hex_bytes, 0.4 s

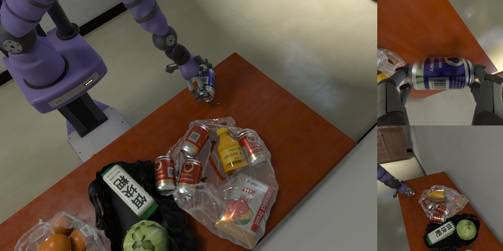R -11 820 624, 46 88 -5, 11 0 99, 108, tips 18 -62 147, 18 62 147, -18 62 147, -18 -62 147. Camera 1629, -8 87 48, 100 9 0

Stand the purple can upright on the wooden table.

8BF80E9488008007FF429800800800800800800800800800800800800
